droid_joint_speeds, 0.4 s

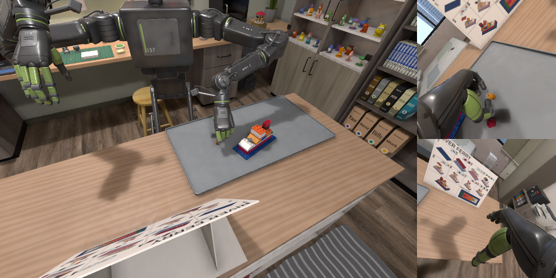R joints 90 56 -56 110 -108 98 -133, 485 -261 1116, 0 0 -100, 100 0 0, 96, tips 15 -12 123, 21 106 124, 4 106 125, -13 107 122, -28 104 102. L joints 82 54 -103 119 39 -62 76, 471 191 837, -1 0 -100, -100 8 1, 13, tips 17 -27 106, 18 -67 108, 7 -44 74, -10 -40 66, -22 -39 60. Torso joints 387. Base. Camera 1009 51 1390, -69 13 -71, 17 99 1

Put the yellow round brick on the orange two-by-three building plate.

[0.00, 0.00, 0.00, 0.00, 0.00, 0.00, 0.00, 0.00, 0.000, 0.000, 0.000, 0.000, 0.000, 0.000, 0.000, 0.000, 0.000, 0.000, 0.000, 0.000, 0.000, 0.000, 0.000, -0.03, -0.01, 0.00, -0.02, -0.03, 0.01, 0.01, 0.86, 0.000, 0.000, 0.000, 0.000, 0.000, 0.000, 0.000, 0.000, 0.000, 0.000, 0.000, 0.000, 0.000, 0.000, 0.000, 0.000, 0.000, 0.000, 0.000]
